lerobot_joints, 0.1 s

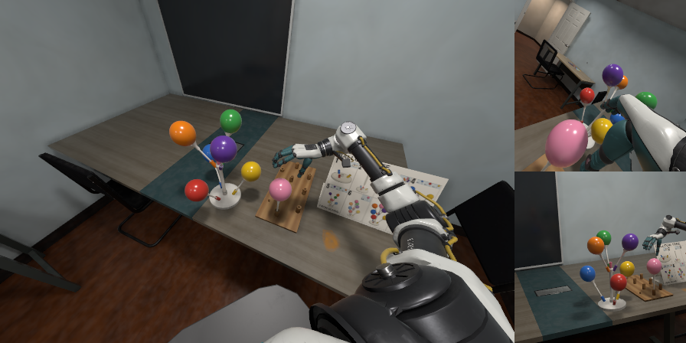R joints 20 59 88 119 -79 -64, 466 -354 292, 19 47 -86, 35 79 50, 96, tips 15 -13 123, 21 105 124, 4 106 125, -13 107 122, -28 105 102. Torso joints 394. Base. Camera 72 -41 750, 66 -30 -69, -42 -91 0
{"j1.pos": 20.0, "j2.pos": 58.6, "j3.pos": 87.9, "j4.pos": 119.1, "j5.pos": -78.9, "j6.pos": -63.9, "grip.pos": 100, "thumb_x.pos": 15.3, "thumb_y.pos": -12.7, "thumb_z.pos": 122.8, "index_x.pos": 20.9, "index_y.pos": 105.0, "index_z.pos": 124.5, "middle_x.pos": 3.7, "middle_y.pos": 106.1, "middle_z.pos": 125.1, "ring_x.pos": -12.9, "ring_y.pos": 107.3, "ring_z.pos": 121.6, "little_x.pos": -28.0, "little_y.pos": 104.7, "little_z.pos": 102.0, "t1.pos": 393.6, "forward.pos": 0.0, "left.pos": 0.0, "turn_left.pos": 0.0}

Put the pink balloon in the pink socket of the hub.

{"j1.pos": 14.8, "j2.pos": 60.7, "j3.pos": 88.5, "j4.pos": 123.2, "j5.pos": -79.0, "j6.pos": -70.3, "grip.pos": 100, "thumb_x.pos": 15.3, "thumb_y.pos": -12.8, "thumb_z.pos": 122.8, "index_x.pos": 20.8, "index_y.pos": 106.1, "index_z.pos": 124.3, "middle_x.pos": 3.7, "middle_y.pos": 106.3, "middle_z.pos": 125.1, "ring_x.pos": -12.9, "ring_y.pos": 107.3, "ring_z.pos": 121.7, "little_x.pos": -27.9, "little_y.pos": 104.9, "little_z.pos": 102.0, "t1.pos": 393.6, "forward.pos": 0.0, "left.pos": 0.0, "turn_left.pos": 0.0}
